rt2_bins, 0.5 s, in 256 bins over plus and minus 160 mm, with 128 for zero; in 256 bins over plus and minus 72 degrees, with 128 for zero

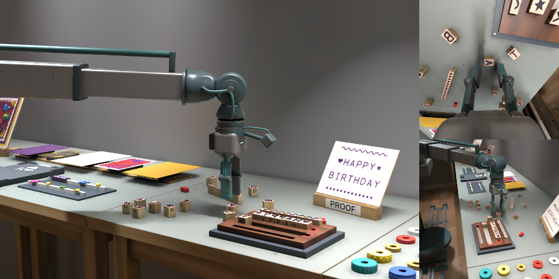R 546 -708 58, 0 0 -100, -98 -19 0, 33. Base. Camera -551 -1499 381, 78 61 -15, 61 -79 0

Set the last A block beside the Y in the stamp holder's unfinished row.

0 128 128 121 128 128 126 168 128 128 128
